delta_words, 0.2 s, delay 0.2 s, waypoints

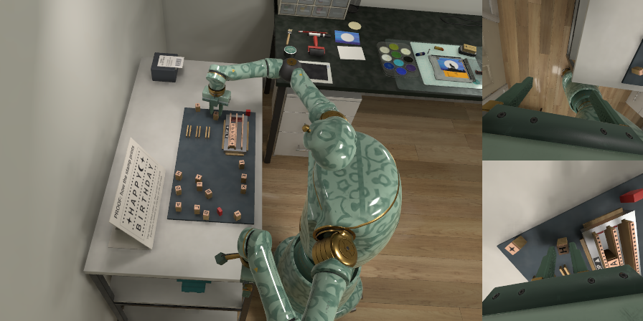R -21 1293 1205, -1 100 -1, 97 0 -24, 27. L 98 1154 437, 0 100 1, 11 -1 99, 110. Base. Camera 2165, 5 80 59, 100 -7 0

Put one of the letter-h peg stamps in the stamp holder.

R right 0 close 27 L left 1 up 1 B500500500
